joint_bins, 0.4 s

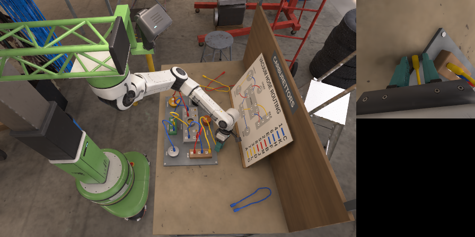R joints -57 60 111 92 96 69 2, 757 12 25, -23 -36 -91, -59 -69 42, 30. Torso joints 562. Base. Camera 591 -495 1125, -5 55 -84, 100 0 -7

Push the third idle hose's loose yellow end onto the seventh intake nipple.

128 128 129 129 130 127 127 0 128 128 128 128
